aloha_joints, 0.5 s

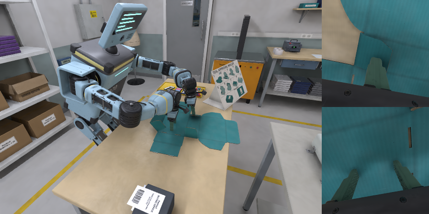R joints 104 21 -89 90 -103 86 -110, 512 -64 15, 1 0 -100, 0 -100 0, 71. L joints 104 16 -82 73 -113 83 -122, 622 71 44, 20 -1 -98, 1 -100 2, 0. Torso joints 397. Base. Camera 690 -885 650, -26 82 -51, 96 29 -2
[1.817, 0.272, -1.438, 1.267, -1.969, 1.443, -2.136, 0.00, 1.812, 0.358, -1.561, 1.569, -1.803, 1.493, -1.926, 0.64, 0.397, 0.000, 0.000, 0.000]

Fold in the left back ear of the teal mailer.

[1.847, 0.271, -1.431, 1.275, -1.962, 1.459, -2.132, 0.00, 1.795, 0.358, -1.572, 1.557, -1.815, 1.471, -1.936, 0.64, 0.396, 0.000, 0.000, 0.000]
